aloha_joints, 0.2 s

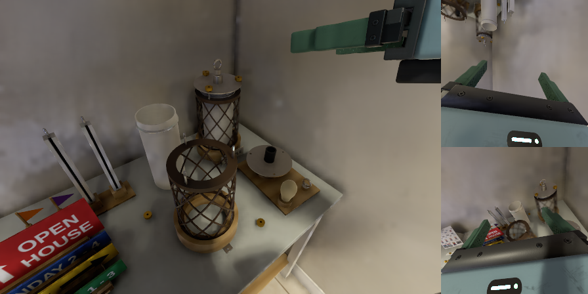R joints 40 141 3 141 -14 -3 -10, 411 -208 1306, 81 50 -30, 46 -86 -21, 110. L joints 44 93 30 105 -65 77 -14, 400 440 1384, 79 -42 -46, 54 82 19, 110. Torso joints 459. Base. Head -12 41. Camera 163 -18 1384, 74 -16 -66, -21 -98 0
[0.768, 1.619, 0.521, 1.831, -1.138, 1.352, -0.241, 1.00, 0.699, 2.469, 0.047, 2.469, -0.242, -0.046, -0.177, 1.00, 0.459, 0.000, 0.000, 0.000, -0.216, 0.716]

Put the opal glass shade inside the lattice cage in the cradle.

[0.902, 1.625, 0.470, 1.831, -1.126, 1.374, -0.230, 1.00, 0.803, 2.475, 0.035, 2.477, -0.320, -0.016, -0.080, 1.00, 0.439, 0.000, 0.000, 0.000, -0.216, 0.717]
